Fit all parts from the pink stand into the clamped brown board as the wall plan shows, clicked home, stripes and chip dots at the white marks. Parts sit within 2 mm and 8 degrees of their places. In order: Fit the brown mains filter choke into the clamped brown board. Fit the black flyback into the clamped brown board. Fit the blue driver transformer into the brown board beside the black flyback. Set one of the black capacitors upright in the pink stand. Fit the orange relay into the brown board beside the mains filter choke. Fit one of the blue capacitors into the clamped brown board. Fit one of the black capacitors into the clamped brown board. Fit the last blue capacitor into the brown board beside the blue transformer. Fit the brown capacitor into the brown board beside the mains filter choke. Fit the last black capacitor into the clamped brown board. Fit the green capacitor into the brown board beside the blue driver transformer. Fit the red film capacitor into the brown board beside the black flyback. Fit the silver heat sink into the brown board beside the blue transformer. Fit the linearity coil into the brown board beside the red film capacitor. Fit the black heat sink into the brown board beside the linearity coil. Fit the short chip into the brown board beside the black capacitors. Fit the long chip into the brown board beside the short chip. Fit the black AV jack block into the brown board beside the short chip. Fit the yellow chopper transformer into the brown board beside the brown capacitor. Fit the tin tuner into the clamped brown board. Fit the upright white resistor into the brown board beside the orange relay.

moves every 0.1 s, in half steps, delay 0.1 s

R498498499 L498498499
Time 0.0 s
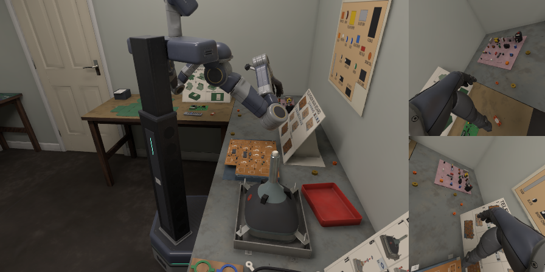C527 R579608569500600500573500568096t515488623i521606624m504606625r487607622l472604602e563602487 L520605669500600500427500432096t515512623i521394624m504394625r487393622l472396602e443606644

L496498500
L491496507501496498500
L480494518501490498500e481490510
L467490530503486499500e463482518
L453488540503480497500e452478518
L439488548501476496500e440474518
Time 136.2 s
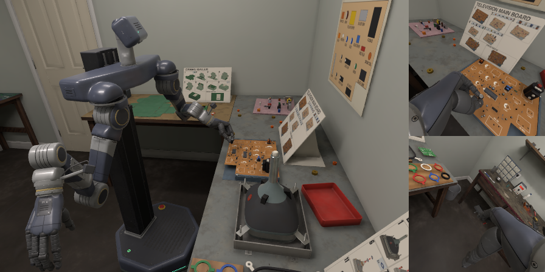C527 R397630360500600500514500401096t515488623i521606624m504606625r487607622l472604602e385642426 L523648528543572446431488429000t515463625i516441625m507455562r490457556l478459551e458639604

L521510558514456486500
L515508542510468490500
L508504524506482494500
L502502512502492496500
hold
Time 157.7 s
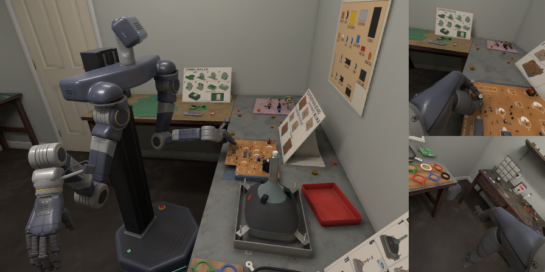C527 R397629360500600500514500401096t515488623i521606624m504606625r487607622l472604602e385642425 L528660542569571514514505401001t515465625i516441625m507456567r490458559l478459554e431651540

L498504502
L498504502
hold
hold
hold
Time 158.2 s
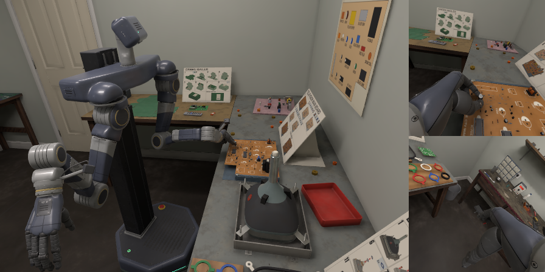C527 R397630360500600500514500401096t515488623i521606624m504606625r487607622l472604602e385642425 L528661542569571514514505401001t515465625i516441625m507456567r490458559l478459554e431651541

L500498502t500494498
L500494504t500493498i501506499
L500494504t500494498i500505499m500500499
Lt501496499
Ll501500500
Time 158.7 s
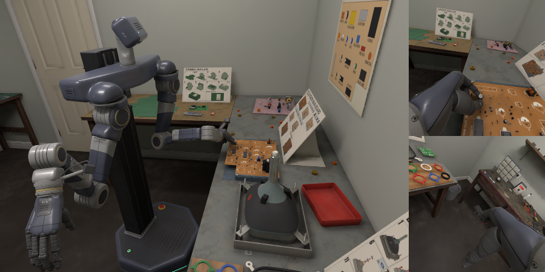C527 R397630360500600500514500401096t515488623i521606624m504606625r487607622l472604602e385642425 L528660542569571513514505401001t515464624i516440626m507456566r490458559l478459554e431651540

Lm500500501
hold
hold
L500500500
L500500498
hold
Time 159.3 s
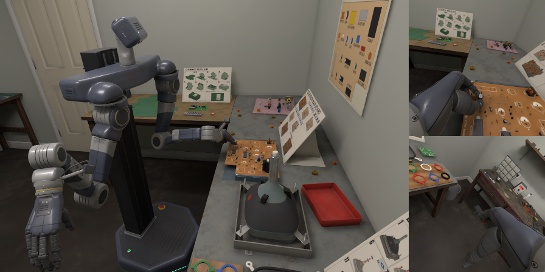C527 R397629360500600500514500401096t515488623i521606624m504606625r487607622l472604602e385642425 L528660541569571514514505401001t515464624i516440626m507456567r490458559l478459554e431651540

L500502502
hold
L500502502
L498504502
L498504502
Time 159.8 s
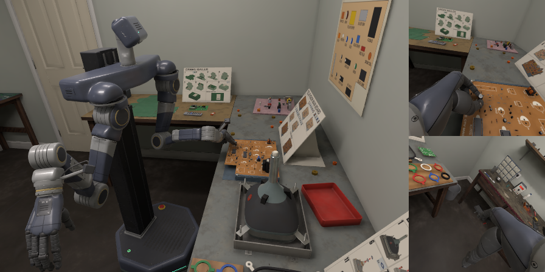C527 R397630360500600500514500401096t515488623i521606624m504606625r487607622l472604602e385642425 L528661541569571514514505401001t515464624i516440626m507456567r490458559l478459554e431651540

hold
hold
Lt499494498i501506498
Lt499493498i501507498m500500499
Lt499492497i501508497m500500498r500499499l500499499
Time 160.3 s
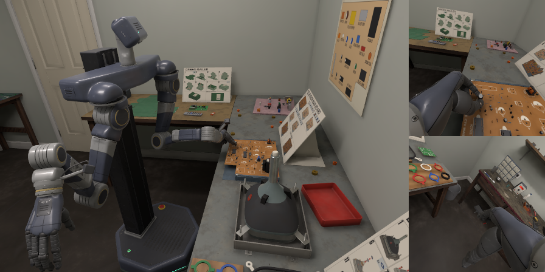C527 R397630360500600500514500401096t515488623i521606624m504606625r487607622l472604602e385642425 L528661541569571514514505401001t515464624i516441626m507456567r490458559l478459554e431651540

Lt500491497i502509497m500500497r500499498l500499498
L500500502t500489496i502511496
L500496502t500491497i501509497m500499498r500499498
L500492502t500495498i501505498
L498494504t500496499i500504499m500500501r500500501l501500501
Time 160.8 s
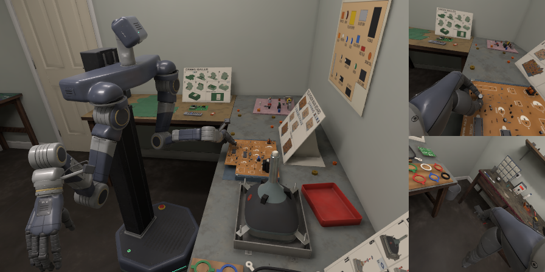C527 R397630360500600500514500401096t515488623i521606624m504606625r487607622l472604602e385642425 L528661541569571514514505401001t515464624i516441625m507455563r490457557l478458552e431651540

L494498502m500501502r500501502l501501501
L496500502m500501503l501501502
L498502504i501505499r500501501
hold
L500502502
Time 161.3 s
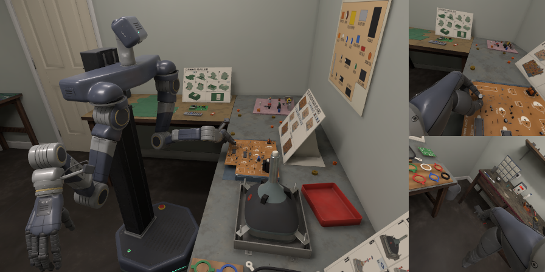C527 R397630360500600500514500401096t515488623i521606624m504606625r487607622l472604602e385642425 L528660541569571514514505401001t514464624i516440626m507456566r490458559l479459553e431651540

L500504500
hold
L498502502
Le504504512
hold
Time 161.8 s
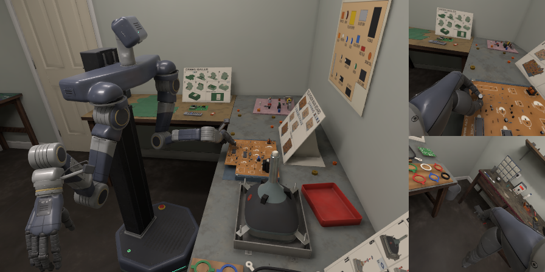C527 R397630360500600500514500401096t515488623i521606624m504606625r487607622l472604602e385642425 L528661541569571514514505401001t515464624i516440626m507456566r490458559l479460554e431651540

Lt501494498i500506498
Lt501495499i500505499
Lt501494498i501506498
L500500502t501493498i501508497m500500499l500500499
L500496502t501492498i502509497m500500498r500499498l500499499
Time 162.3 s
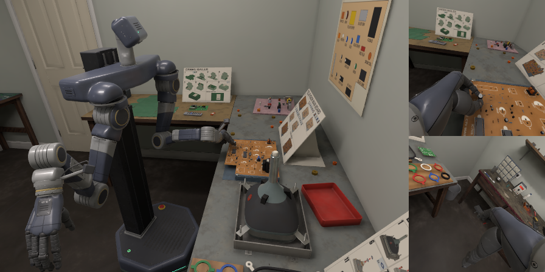C527 R397630360500600500514500401096t515488623i521606624m504606625r487607622l472604602e385642426 L528661541569571514514505401001t515464624i516440626m507456566r490458559l479460554e431652542

L500492502t501495499i501505499
Lt501496499m499500500r500499500
Lm500500501r500500501l500501501
Lm500500502
Lr500501501
hold
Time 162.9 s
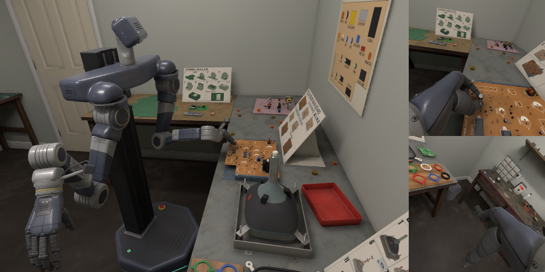C527 R397630360500600500514500401096t515488623i521606624m504606625r487607622l472604602e385642426 L528660541569571514514505401001t515464624i516440626m507456566r490458559l478460553e431652541

hold
L498500500500490506500
L500498498498482512500e502472414
L502498496498486510500
hold
hold
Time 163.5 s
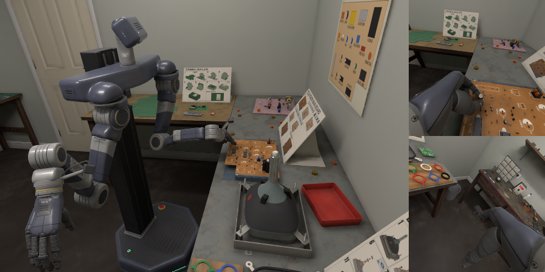C527 R397630359500600500514500401096t515488623i521606624m504606625r487607622l472604602e385642425 L528660540563576519523505403001t515464624i516441626m507456567r490458559l478460553e432647529

hold
hold
hold
Le496496496
Le492494490
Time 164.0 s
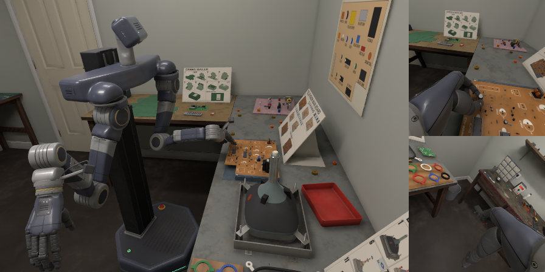C527 R397630360500600500514500401096t515488623i521606624m504606625r487607622l472604602e385642425 L528660541563575519523505403001t515464624i516441626m507456567r490458559l478460553e432647529

hold
hold
L500500502e496496494
L500504502e492494490
Le494496494
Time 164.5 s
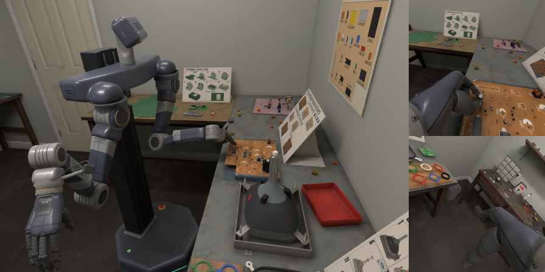C527 R397629360500600500514500401096t515488623i521606624m504606625r487607622l472604602e385642425 L528660541563575519523505403001t515464624i516441626m507456567r490458559l478460553e431646527

L498504502
hold
hold
hold
L500496502t500495498
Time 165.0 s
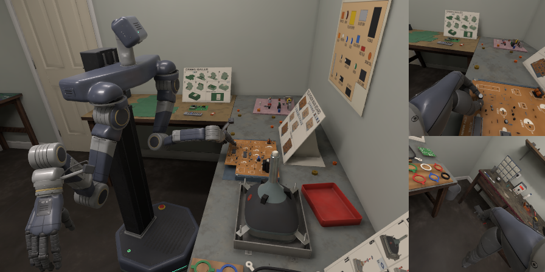C527 R397630360500600500514500401096t515488623i521606624m504606625r487607622l472604602e385642426 L528661541563575519523505403001t516464624i516441626m507456567r490458559l478460553e430646526

L500490502t500494498i500507498
L500480502t500495499i500505499
L498470502
L498456502i501505498
L500444502e497472454
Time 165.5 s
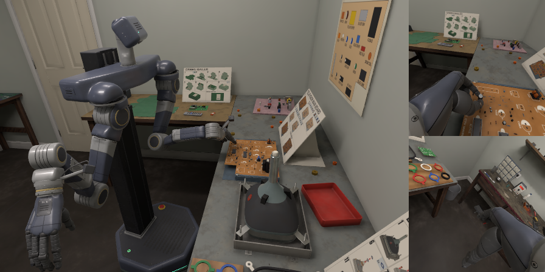C527 R397630360500600500514500401096t515488623i521606624m504606625r487607622l472604602e385642426 L528657541563576519523505403001t515464624i516440626m507456567r490458559l478460553e430645524

L500438502e497466448
L498436502e499464450
L498446504e497464454
L500462504500500498500e499474468
L500482502t501494498
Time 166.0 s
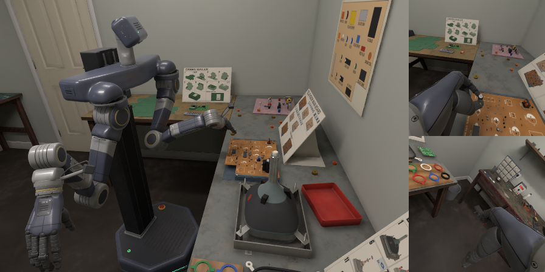C527 R397630360500600500514500401096t515488623i521606624m504606625r487607622l472604602e385642426 L528641540563576519523505403001t515465624i516441625m507456567r490458559l478460553e430636511

L500494502t501495498
hold
hold
hold
B501502500
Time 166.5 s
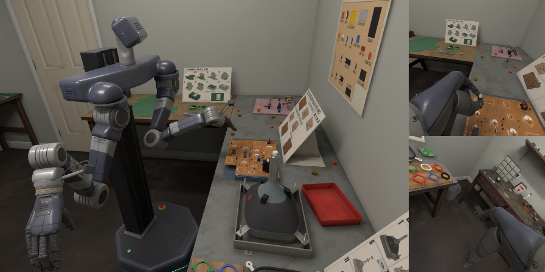C527 R397629360500600500514500401096t515488623i521606624m504606625r487607622l472604602e385642425 L528639541563575519523505403001t515465624i516441625m507456567r490458559l478460553e430634509

B503509500
B506518500
B510528500
B513537500
B516544500
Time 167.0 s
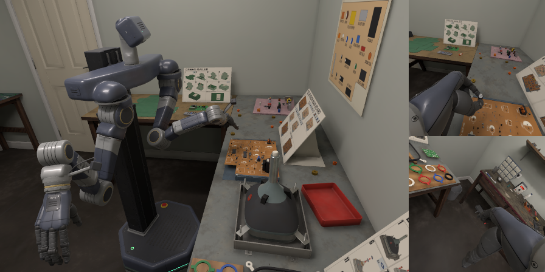C527 R402630365501600500514500401096t515488623i521606624m504606625r487607622l472604602e390642431 L532638546563575519523505403001t515465624i516441625m507456567r490458559l478460553e436635515

B518550500
B520555500
B521559500
B522562500
B523563500
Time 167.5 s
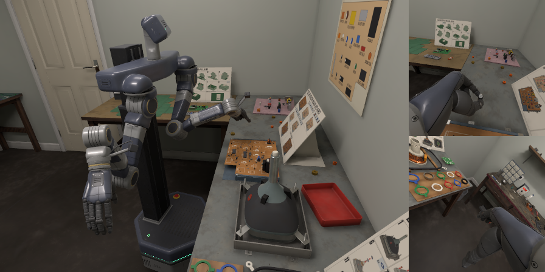C527 R422630388500600500514500401096t515488623i521606624m504606625r487607622l472604602e410642454 L553639569563575519523505403001t515465624i516441625m507456567r490458559l478460553e456635538

B522562500
B521559500
B520555500
B518550500
B516544500
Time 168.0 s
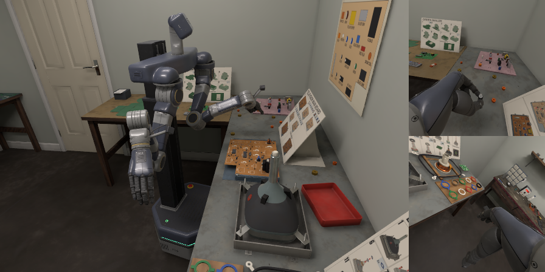C527 R446629415500600500514500401096t515488623i521606624m504606625r487607622l472604602e434642480 L577639596563575519523505403001t515465624i516441625m507456567r490458559l478460553e479634564

B513537500
B510528500
B507519500
B504510500
hold
